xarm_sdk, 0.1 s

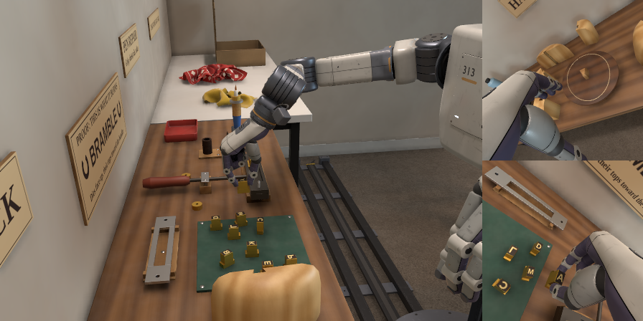R 588 -158 103, -6 2 -100, 97 -24 -6, 7, tips 15 31 124, 15 61 125, 6 45 63, -10 42 56, -22 42 51. L 490 400 271, 0 0 -100, -100 0 0, 96, tips 15 12 123, 21 -106 124, 4 -106 125, -13 -107 122, -28 -104 102. Base. Camera 818 654 539, -25 -87 -42, -96 29 -3
right.set_servo_cartesian([587.9, -158.0, 103.4, -176.6, -0.1, 75.8])
right.set_gripper_position(60)
right.move_thumb(15.1, 31.0, 124.1)
right.move_index(15.5, 60.9, 125.1)
right.move_middle(6.4, 44.8, 62.8)
right.move_ring(-10.2, 41.7, 56.0)
right.move_little(-21.9, 41.7, 50.8)
left.set_servo_cartesian([490.0, 399.7, 270.8, -180.0, -0.1, -90.0])
left.set_gripper_position(850)
left.move_thumb(15.1, 12.0, 123.1)
left.move_index(21.1, -105.7, 124.2)
left.move_middle(4.0, -106.2, 125.3)
left.move_ring(-12.5, -106.9, 121.5)
left.move_little(-28.1, -104.4, 102.2)
base.move(0.0, 0.0, 0.0)

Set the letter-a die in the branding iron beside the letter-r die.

right.set_servo_cartesian([562.1, -211.0, 103.5, -175.0, 0.1, 76.3])
right.set_gripper_position(0)
right.move_thumb(16.2, 44.0, 120.4)
right.move_index(17.2, 47.5, 120.7)
right.move_middle(6.3, 44.8, 62.7)
right.move_ring(-10.2, 43.7, 56.0)
right.move_little(-21.3, 41.3, 50.8)
left.set_servo_cartesian([489.8, 399.8, 270.8, -180.0, 0.0, -90.0])
